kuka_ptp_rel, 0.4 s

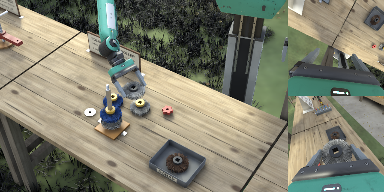R joints 55 76 -82 98 -46 31 -75, 571 -379 264, 42 66 -62, 84 -54 0, 96. L joints 96 57 -84 122 99 -98 66, 475 249 486, 0 0 -100, 0 -100 0, 110. Torso joints 855. Camera 1862 149 1518, -69 -26 -68, -32 95 -3

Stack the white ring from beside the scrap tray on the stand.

R: PTP_REL {A1 1.62, A2 4.05, A3 4.54, A4 -6.07, A5 4.62, A6 11.44, A7 -3.86}
R: GRIP(86.1)
L: PTP_REL {A1 0.00, A2 -0.04, A3 0.00, A4 -0.06, A5 0.00, A6 -0.01, A7 -0.01}
